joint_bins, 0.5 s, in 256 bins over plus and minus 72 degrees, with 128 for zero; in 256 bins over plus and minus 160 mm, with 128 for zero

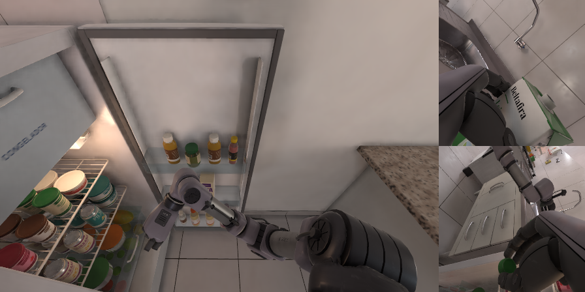R joints 12 14 126 65 -100 -73, 462 -162 912, 43 22 -88, -18 97 16, 21, tips 15 28 124, 22 64 125, 5 64 124, -12 43 55, -28 40 50. L joints 11 2 92 -66 -43 152, 621 373 976, 99 4 -11, 4 -100 0, 90, tips 15 8 124, 25 -98 126, 5 -97 125, -15 -96 122, -38 -93 107. Torso joints 479. Base. Camera 194 -74 1516, 30 -65 -70, -91 -41 0

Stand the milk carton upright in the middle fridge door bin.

128 128 128 128 128 128 14 128 128 128 128 128 128 128 128 128 128 128 128 128 128 128 130 127 132 134 126 119 182 129 103 129 127 143 127 128 138 127 128 132 129 129 131 129 128 128 128 128
